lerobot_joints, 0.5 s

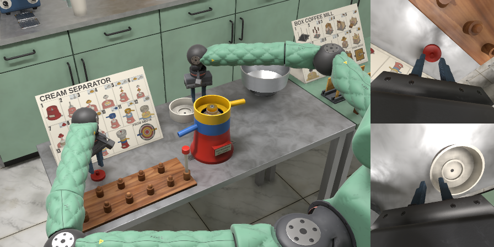R joints 101 15 -103 66 -76 85 -115, 955 17 74, 0 0 -100, 27 96 0, 32. L joints 92 66 -88 93 -89 93 -129, 795 535 52, 0 0 -100, -41 91 -1, 35. Torso joints 462. Base. Camera -320 736 1046, 71 -36 -60, -48 -88 -3
{"right_j1.pos": 101.1, "right_j2.pos": 14.6, "right_j3.pos": -103.1, "right_j4.pos": 66.1, "right_j5.pos": -76.3, "right_j6.pos": 84.7, "right_j7.pos": -114.6, "right_grip.pos": 29, "left_j1.pos": 91.9, "left_j2.pos": 66.3, "left_j3.pos": -88.4, "left_j4.pos": 92.9, "left_j5.pos": -89.4, "left_j6.pos": 92.6, "left_j7.pos": -129.3, "left_grip.pos": 32, "t1.pos": 461.8, "forward.pos": 0.0, "left.pos": 0.0, "turn_left.pos": 0.0}

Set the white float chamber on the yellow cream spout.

{"right_j1.pos": 99.6, "right_j2.pos": 14.8, "right_j3.pos": -103.6, "right_j4.pos": 66.5, "right_j5.pos": -77.3, "right_j6.pos": 83.3, "right_j7.pos": -114.3, "right_grip.pos": 29, "left_j1.pos": 91.9, "left_j2.pos": 66.2, "left_j3.pos": -88.4, "left_j4.pos": 92.9, "left_j5.pos": -89.4, "left_j6.pos": 92.6, "left_j7.pos": -129.3, "left_grip.pos": 32, "t1.pos": 461.8, "forward.pos": 0.0, "left.pos": 0.0, "turn_left.pos": 0.0}
